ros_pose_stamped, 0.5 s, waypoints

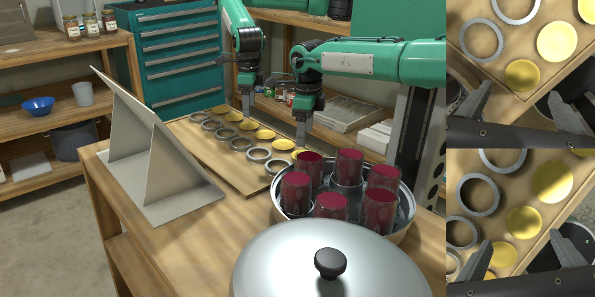R 486 -241 865, 0 0 -100, -73 -68 0, 79. L 485 0 865, 0 0 -100, -84 -54 0, 79. Base. Camera 1136 624 1326, -47 -74 -49, -83 56 -5
right_pose: {position: {x: 0.4856, y: -0.2410, z: 0.8649}, orientation: {x: -0.917, y: 0.399, z: -0.001, w: 0.001}}
right_gripper: {position: 0.0792}
left_pose: {position: {x: 0.4852, y: 0.0003, z: 0.8653}, orientation: {x: -0.879, y: 0.478, z: 0.002, w: 0.001}}
left_gripper: {position: 0.0793}
base: {forward: 0.0000, left: 0.0000, turn_left: 0.000}

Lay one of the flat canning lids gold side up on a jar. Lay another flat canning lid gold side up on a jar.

right_pose: {position: {x: 0.4838, y: -0.2477, z: 0.8088}, orientation: {x: -0.916, y: 0.402, z: -0.001, w: -0.005}}
left_pose: {position: {x: 0.4835, y: -0.0022, z: 0.8087}, orientation: {x: -0.877, y: 0.481, z: 0.003, w: 0.001}}
